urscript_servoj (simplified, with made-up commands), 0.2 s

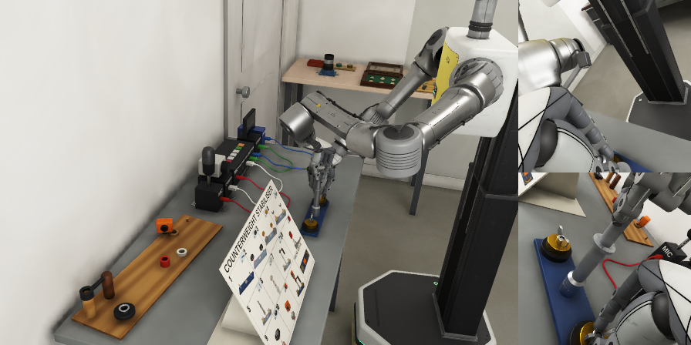R joints 34 6 -69 103 5 -82 52, 477 163 870, 0 0 -100, 84 55 1, 2, tips 16 36 134, 20 60 135, 7 48 68, -11 47 61. L joints 51 65 -54 114 115 -82 -79, 483 243 980, 0 0 -100, 69 73 0, 0, tips 17 -39 134, 17 -61 135, 7 -48 68, -11 -46 61. Torso joints 805. Base. Camera 498 1581 1703, 12 -87 -48, -99 -15 3
right: servoj([0.6014, 0.0966, -1.2025, 1.8056, 0.0941, -1.4296, 0.9004])
right: rq_move(249)
right: set_thumb([0.016, 0.036, 0.134])
right: set_index([0.020, 0.060, 0.135])
right: set_middle([0.007, 0.048, 0.068])
right: set_ring([-0.011, 0.047, 0.061])
left: servoj([0.8957, 1.1334, -0.9377, 1.9860, 2.0019, -1.4353, -1.3864])
left: rq_move(255)
left: set_thumb([0.017, -0.039, 0.134])
left: set_index([0.017, -0.061, 0.135])
left: set_middle([0.007, -0.048, 0.068])
left: set_ring([-0.011, -0.046, 0.061])
set_torso([0.805])
set_base([0.000, 0.000, 0.0000])

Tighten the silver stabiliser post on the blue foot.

right: servoj([0.5914, 0.0988, -1.2140, 1.7875, 0.0860, -1.4098, 0.9039])
right: rq_move(255)
right: set_thumb([0.018, 0.057, 0.127])
right: set_index([0.021, 0.043, 0.128])
right: set_ring([-0.011, 0.047, 0.060])
left: servoj([0.9448, 1.0630, -0.9609, 1.9360, 2.0095, -1.5893, -1.5584])
left: set_thumb([0.021, -0.073, 0.117])
left: set_index([0.023, -0.031, 0.118])
left: set_ring([-0.011, -0.047, 0.060])
set_base([0.000, 0.000, -0.0002])
